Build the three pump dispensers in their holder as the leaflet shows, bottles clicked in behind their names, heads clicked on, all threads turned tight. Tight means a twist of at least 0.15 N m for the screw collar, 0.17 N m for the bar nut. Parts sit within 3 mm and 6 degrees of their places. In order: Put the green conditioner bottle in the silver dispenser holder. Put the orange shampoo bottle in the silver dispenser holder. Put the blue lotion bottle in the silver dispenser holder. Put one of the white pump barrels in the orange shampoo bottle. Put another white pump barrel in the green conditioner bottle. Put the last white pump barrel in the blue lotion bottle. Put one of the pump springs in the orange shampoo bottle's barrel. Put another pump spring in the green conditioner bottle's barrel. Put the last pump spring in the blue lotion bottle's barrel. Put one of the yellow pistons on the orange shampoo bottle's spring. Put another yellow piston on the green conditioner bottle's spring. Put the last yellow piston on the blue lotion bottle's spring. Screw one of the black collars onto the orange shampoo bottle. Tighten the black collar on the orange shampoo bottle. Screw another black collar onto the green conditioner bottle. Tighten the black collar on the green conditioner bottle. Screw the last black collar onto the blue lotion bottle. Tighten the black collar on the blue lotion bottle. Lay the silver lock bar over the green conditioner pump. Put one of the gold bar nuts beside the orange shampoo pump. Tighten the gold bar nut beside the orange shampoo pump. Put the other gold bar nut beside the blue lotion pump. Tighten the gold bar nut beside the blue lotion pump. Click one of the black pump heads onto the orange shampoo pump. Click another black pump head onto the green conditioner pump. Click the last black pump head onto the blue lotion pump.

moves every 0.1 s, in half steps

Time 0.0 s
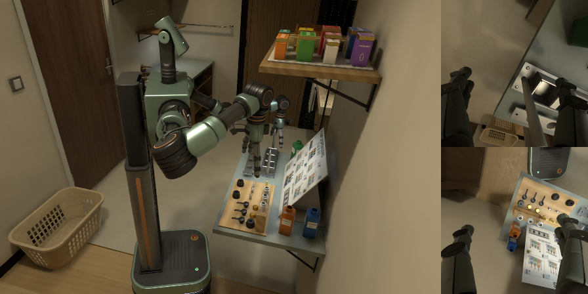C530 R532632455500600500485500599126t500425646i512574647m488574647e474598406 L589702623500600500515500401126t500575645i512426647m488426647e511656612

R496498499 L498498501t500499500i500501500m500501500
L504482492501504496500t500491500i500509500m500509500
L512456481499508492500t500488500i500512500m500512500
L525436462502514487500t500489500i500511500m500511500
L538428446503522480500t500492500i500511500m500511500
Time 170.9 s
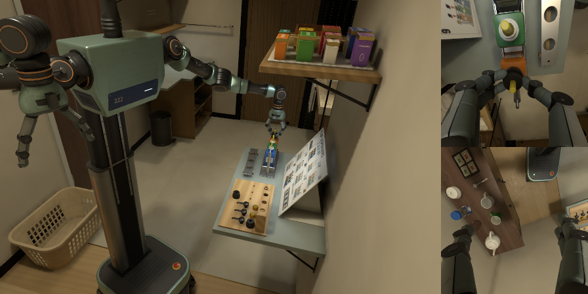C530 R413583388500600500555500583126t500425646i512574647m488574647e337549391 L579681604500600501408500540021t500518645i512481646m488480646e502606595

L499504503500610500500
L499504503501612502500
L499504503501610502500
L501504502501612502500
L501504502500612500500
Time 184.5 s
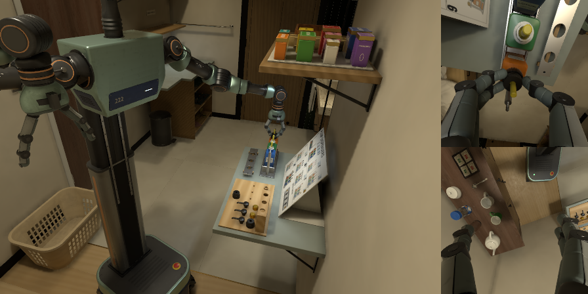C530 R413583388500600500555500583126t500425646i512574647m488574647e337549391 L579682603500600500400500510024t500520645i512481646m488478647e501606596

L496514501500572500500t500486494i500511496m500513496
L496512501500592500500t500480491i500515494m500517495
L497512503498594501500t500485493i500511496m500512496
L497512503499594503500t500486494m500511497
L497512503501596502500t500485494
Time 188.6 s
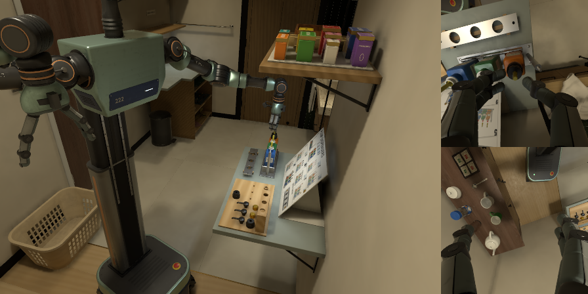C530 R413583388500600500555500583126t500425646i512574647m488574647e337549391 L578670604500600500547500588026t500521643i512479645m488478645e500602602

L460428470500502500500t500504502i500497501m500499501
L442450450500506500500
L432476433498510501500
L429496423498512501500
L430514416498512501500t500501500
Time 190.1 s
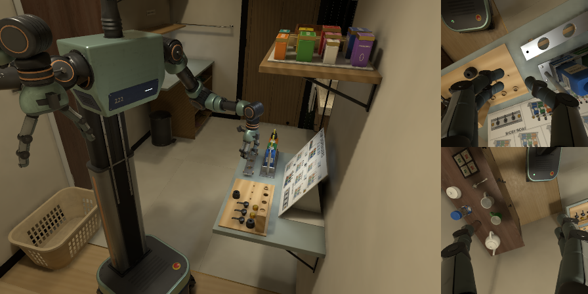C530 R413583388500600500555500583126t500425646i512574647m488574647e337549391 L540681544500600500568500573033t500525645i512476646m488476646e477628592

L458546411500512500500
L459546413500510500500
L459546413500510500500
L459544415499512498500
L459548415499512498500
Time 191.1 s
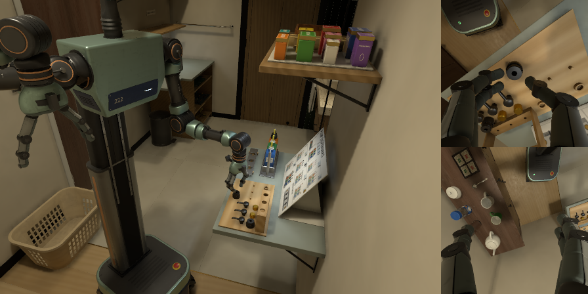C530 R413583388500600500555500583126t500425646i512574647m488574647e337549391 L525703509500600500579500562033t500525645i512476646m488476646e459643553

hold
hold
hold
L501500504
hold
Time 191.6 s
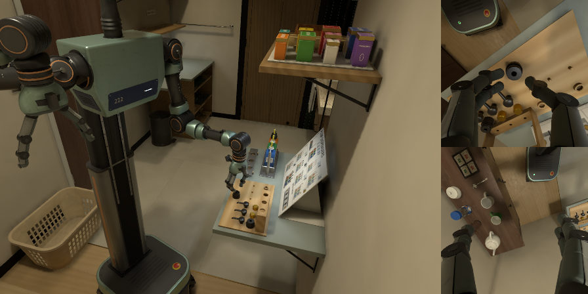C530 R413583387500600500555500583126t500425646i512574647m488574647e337549391 L525703509500600500579500562033t500525645i512476646m488476646e459643553

hold
hold
L501518502t500503500i500497500m500497500
L501536502
L501540502
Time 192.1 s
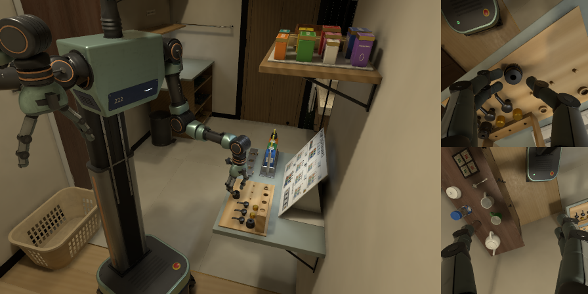C530 R413583388500600500555500583126t500425646i512574647m488574647e337549391 L525708509500600500579500562037t500528645i512474646m488473646e459643553

L501530502
L499516503
hold
hold
hold
L499500503t500496500i500504500m500503500
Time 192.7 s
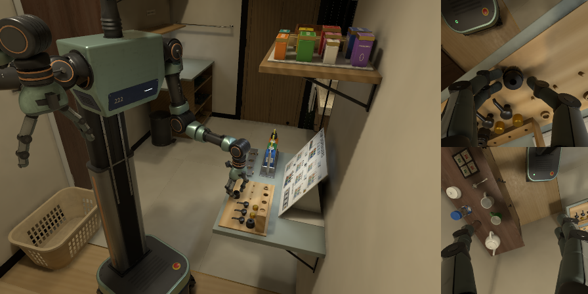C530 R413583388500600500555500583126t500425646i512574647m488574647e337549391 L525711509500600500579500562038t500528645i512473646m488473646e459643553

Lt500495500i500505500m500504500
Lt500495500
Lt500495500i500505500m500504500
Lt500495500i500505500m500504500
Lt500495500i500505500m500504500
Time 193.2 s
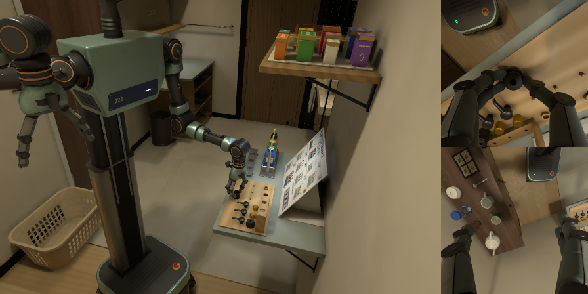C530 R413583388500600500555500583126t500425646i512574647m488574647e337549391 L525711509500600500579500562025t500521646i512480647m488479646e459643553

Lt500501500i500499500m500504501
Lt500501500i500499500m500504501
Lt500495499i500504499m500501500
Lt500487496i500509498m500505498
L501494504
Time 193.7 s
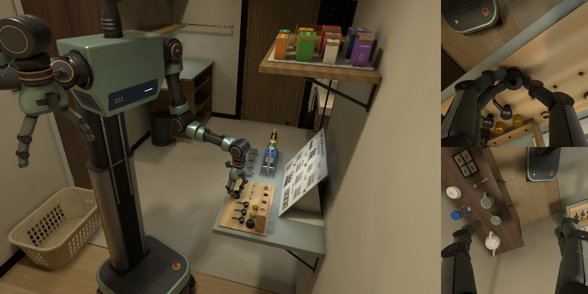C530 R413583388500600500555500583126t500425646i512574647m488574647e337549391 L525711509500600500579500562022t500519645i512480647m488480647e459643553

L504470511500496500500t500488496i500509497m500507497
L507448519500486500500t500489496i500511497m500509497
L513444531500454500500
L519452542500422500500m500509497
L522462550500404500500t500488495i500511496
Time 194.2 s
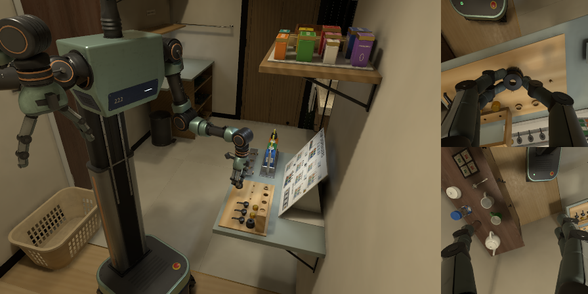C530 R413583388500600500555500583126t500425646i512574647m488574647e337549391 L529700516500600500549500587021t500519645i512481647m488480647e462643559

L523470553500402500500t500486495i500512496m500511496
L524474555500402500500t500485494i500514495m500512495
L526474556500402500500t500484494m500513495
L526474555501402502500
L524472557501400502500
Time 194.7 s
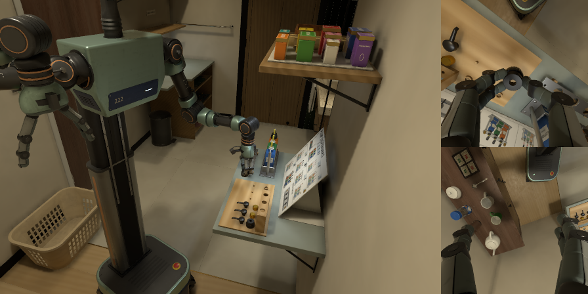C530 R413583388500600500555500583126t500425646i512574647m488574647e337549391 L535693530499600501463499593021t500518645i512481647m488480646e469639573

L524474555500402500500
L526474555502402499500
L525474553502402499500
L524472555502400499500
L524474555502402499500
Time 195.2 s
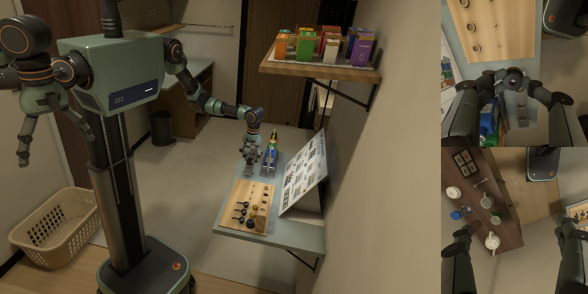C530 R413583388500600500555500583126t500425646i512574647m488574647e337549391 L542686544499600501404498530021t500518645i512481647m488480646e477631588

L525474553502404499500
L527474552501402497500
L527474552501402497500
L527474554502400499500
L527474554502402499500
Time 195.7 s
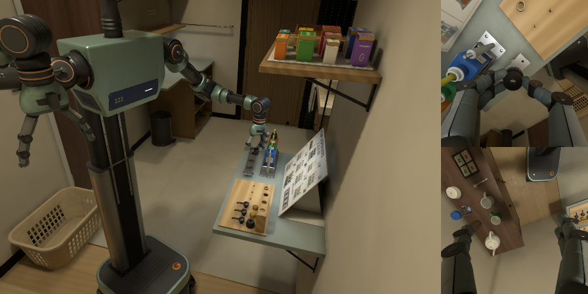C530 R413583388500600500555500583126t500425646i512574647m488574647e337549391 L549680558498600502416499445021t500518645i512481647m488480646e483620600

L529472551502402499500
L531472551502402499500
L534472549503402497500
L536474547503400497500
L537474544503400497500
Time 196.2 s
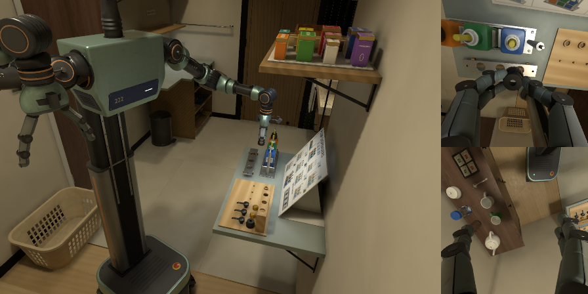C530 R413583388500600500555500583126t500425646i512574647m488574647e337549391 L558673571498600502489502401021t500518645i512481647m488480646e489610607

L540472541502402499500
L544472540502400499500
L547474537503402497500
L546476535505406496500
L540478530504416499500
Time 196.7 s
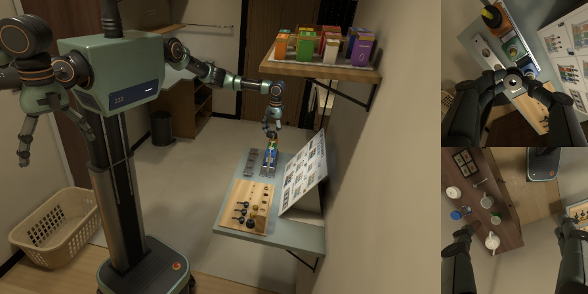C530 R413583388500600500555500583126t500425646i512574647m488574647e337549391 L570667580497600502569503428021t500518645i512481647m488480646e495606604

L521486518502448499500
L506492506
hold
hold
L498498501500500500500
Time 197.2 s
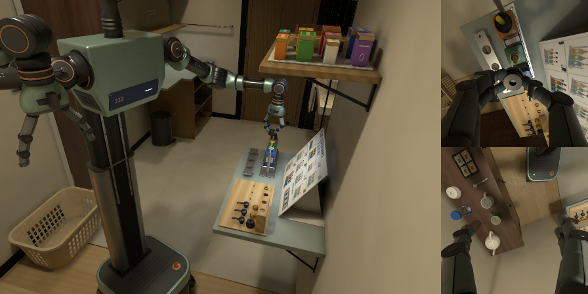C530 R413583388500600500555500583126t500425646i512574647m488574647e337549391 L572665582497600502580504440021t500518645i512481647m488480646e497606602

hold
L503502508499500498500
L514508521497500497500
L516510526496500495500
L510508518
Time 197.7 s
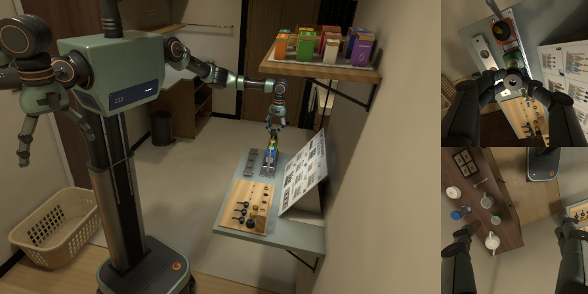C530 R413583388500600500555500583126t500425646i512574647m488574647e337549391 L575667585499600501580501440021t500518645i512481647m488480646e497606602

L503508509
L502508506499502498500
L501514504
L501526504
L499532503
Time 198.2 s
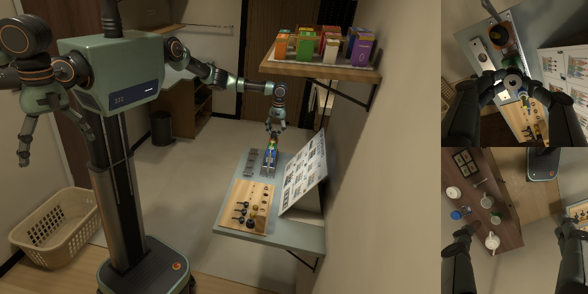C530 R413583388500600500555500583126t500425646i512574647m488574647e337549391 L576672586500600500579500439021t500518645i512481647m488480646e498607600

L498530501
L498524501t500485495i500514495m500514495
L498524501
L496524499
L497524499
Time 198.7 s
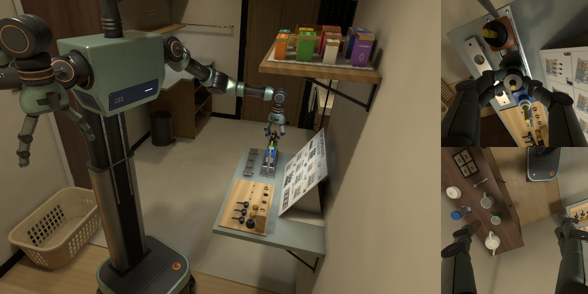C530 R413583388500600500555500583126t500425646i512574647m488574647e337549391 L576680586500600500579500439021t500518646i512481647m488480646e497610597

L498518501500522500500
L498508501500564500500
L498506501500596500500
L498506501500610500500
L496506501498612501500
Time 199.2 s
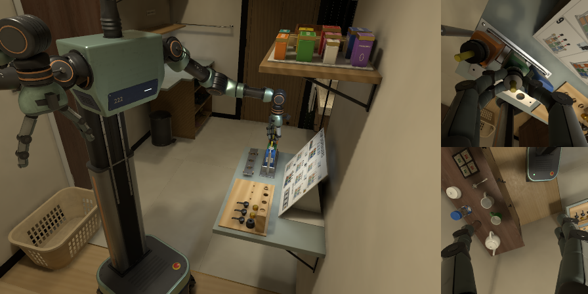C530 R413583388500600500555500583126t500425646i512574647m488574647e337549391 L575681586500600501522501403021t500519646i512481646m488480646e497611596

L496506501498612501500
L497506503500608500500
L497504503500612500500
L497504503498610501500
L499504503498610501500
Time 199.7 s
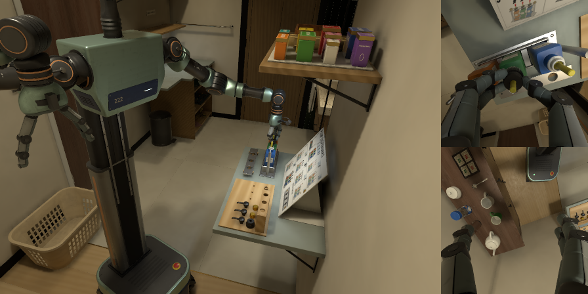C530 R413583388500600500555500583126t500425646i512574647m488574647e337549391 L575681586500600500432500427021t500519646i512481646m488480646e497611597

L499504503500612500500
L499504504500612500500
L499504504501610502500
L499504504501610502500
L499506504500610500500
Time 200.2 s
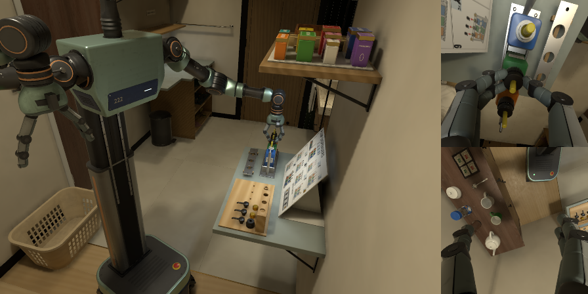C530 R413583388500600500555500583126t500425646i512574647m488574647e337549391 L575681586500600500401500516021t500519646i512481646m488481646e497611597

L501506504500610500500
L501504504500614500500
L501504504500614500500
L501506504500610500500
L501504504500612500500
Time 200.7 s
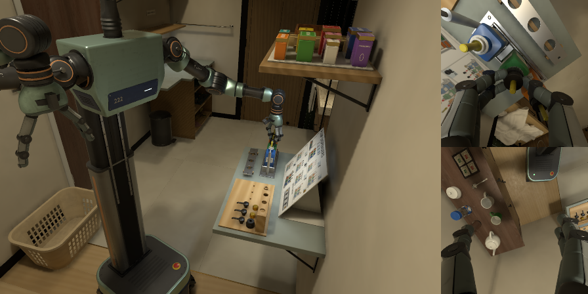C530 R413583388500600500555500583126t500425646i512574647m488574647e337549391 L575681587500600500459500591021t500519646i512481646m488481646e497611597

L503504501500610500500
L503506501502610499500
L503504501502610499500
L503506501500612500500
L503506501500610500500
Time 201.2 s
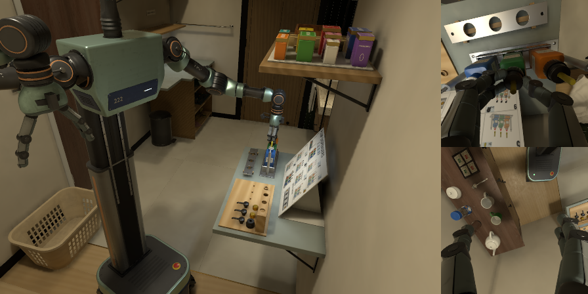C530 R412583388500600500555500583126t500425646i512574647m488574647e337549391 L575681587500600500545500590021t500519646i512481646m488481646e497611596

L502506499500612500500
L502506499500612500500
L502506499500610500500
L500506500499586498500
L500504500499548498500
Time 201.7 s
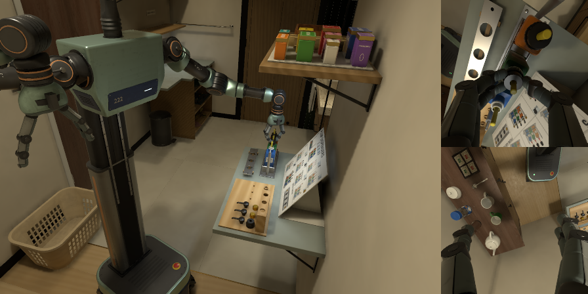C530 R413583388500600500555500583126t500425646i512574647m488574647e337549391 L575681587500600500599500514021t500519646i512481646m488480646e498611596

hold
hold
hold
L500504500500500500500t500492497i500507498m500507498
Lt500500499i500501500m500501500
Lt500502500i500499500m500498500
